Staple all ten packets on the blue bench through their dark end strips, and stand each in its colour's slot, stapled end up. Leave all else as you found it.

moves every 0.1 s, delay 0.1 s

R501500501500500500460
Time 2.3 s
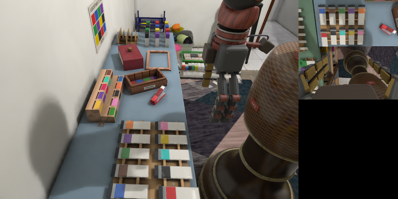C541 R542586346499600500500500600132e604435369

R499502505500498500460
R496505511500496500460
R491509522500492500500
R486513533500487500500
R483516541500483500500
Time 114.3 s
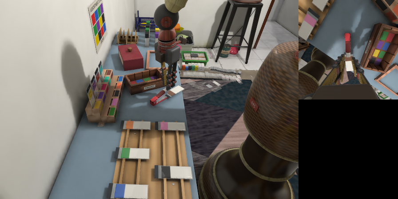C541 R520620416508599507436500577027e568462401

hold
R501501500
hold
hold
hold
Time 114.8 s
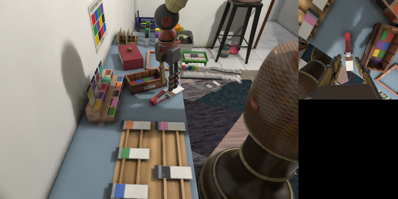C541 R521619416508599507436500577048e568461401

R501505500501499499500
R500511501502499498500
R500519500503498497500
R501524500504497496500
R501523500503498497500
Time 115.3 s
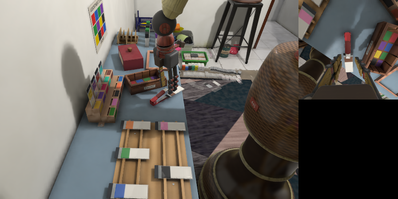C541 R520625416512599510435500576048e564465400

R502519500502499498500
R502514500
R502510500
R501506500
hold
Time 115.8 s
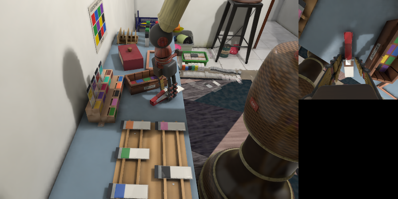C541 R521633416515598513433500575048e559473399

hold
R500500500500500500491
hold
hold
hold
hold
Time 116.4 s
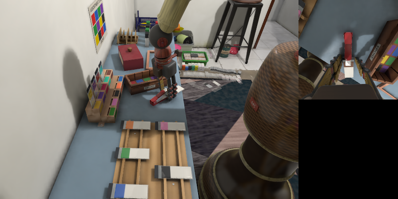C541 R520633416515598513433500575048e559473399

hold
hold
hold
R506497505
R512493510500500501500
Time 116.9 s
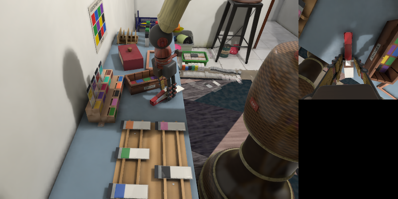C541 R521633416515598513433500575040e559473399

R518485514497501504500
R520478515494503507500
R513467511493505511500
R504460506494506514500
R491461503497508516500
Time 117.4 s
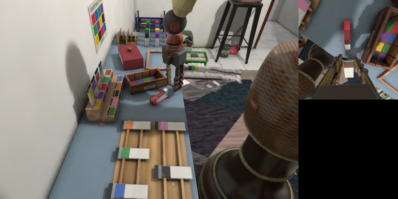C541 R528623422505600506436499577040e570461406

R480468503501509516500
R471478505503509515500
R466485506502509515500
R466489507501510516500
R467489507501510517500
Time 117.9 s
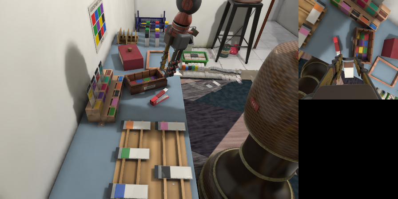C541 R517607425477597508452482586040e582450404

R469489506501510517500
R470489506500510517500
R470490507500509517500
R470491506499509517500
R471491506498508517500
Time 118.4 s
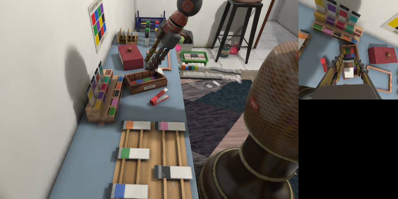C541 R499601429451586515476470592040e582452403

R472491506497508517500
R474492507495506517500
R474493507493503518500
R474494507491501517500
R474493506490500517500
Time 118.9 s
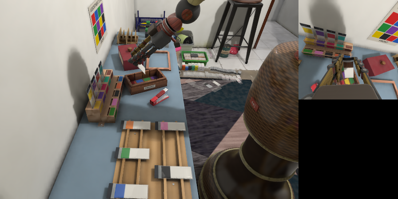C541 R484596433429568517497473596040e579457406

R474492507491499517500
R474493506491499517500
R473493507491499517500
R471494507491498517500
R469495507491499517500
